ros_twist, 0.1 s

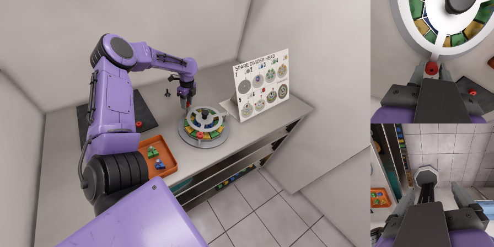R 388 -170 385, 0 0 -100, 0 -100 0, 94. L 488 548 90, 0 0 -100, -97 -24 0, 39. Base. Head 52 48. Camera 99 62 629, 41 53 -74, 79 -62 0

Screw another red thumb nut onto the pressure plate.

right_twist: {linear: {x: 0.000, y: 0.000, z: 0.000}, angular: {x: 0.00, y: 0.00, z: 0.00}}
right_gripper: {position: 0.094}
left_twist: {linear: {x: -0.001, y: -0.003, z: -0.002}, angular: {x: -0.01, y: -0.01, z: 2.14}}
left_gripper: {position: 0.039}
cmd_vel: {linear: {x: 0.000, y: 0.000}, angular: {z: 0.00}}
head: {pan: 0.00, tilt: 0.00}
